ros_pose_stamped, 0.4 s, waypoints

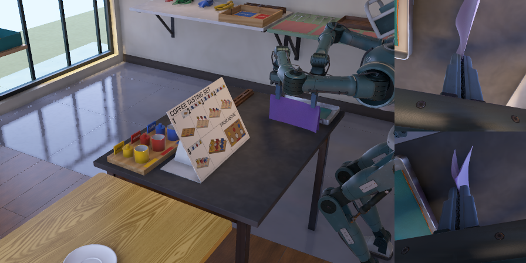R 305 137 140, 0 -1 -100, 0 100 -1, 2. L 477 130 141, -1 1 -100, 0 100 1, 2. Base. Camera -245 2008 1007, 47 -75 -47, -85 -53 0
right_pose: {position: {x: 0.3050, y: 0.1370, z: 0.1401}, orientation: {x: 0.002, y: 1.000, z: -0.004, w: 0.001}}
right_gripper: {position: 0.0021}
left_pose: {position: {x: 0.4765, y: 0.1303, z: 0.1406}, orientation: {x: -0.001, y: -1.000, z: -0.006, w: 0.006}}
left_gripper: {position: 0.0020}
base: {forward: 0.0000, left: 0.0000, turn_left: 0.000}

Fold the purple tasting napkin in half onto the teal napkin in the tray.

right_pose: {position: {x: 0.3113, y: 0.1129, z: 0.1406}, orientation: {x: 0.002, y: 1.000, z: -0.005, w: -0.002}}
right_gripper: {position: 0.0050}
left_pose: {position: {x: 0.4832, y: 0.1069, z: 0.1411}, orientation: {x: 0.000, y: -1.000, z: -0.005, w: 0.005}}
left_gripper: {position: 0.0049}
base: {forward: 0.0000, left: 0.0001, turn_left: 0.000}
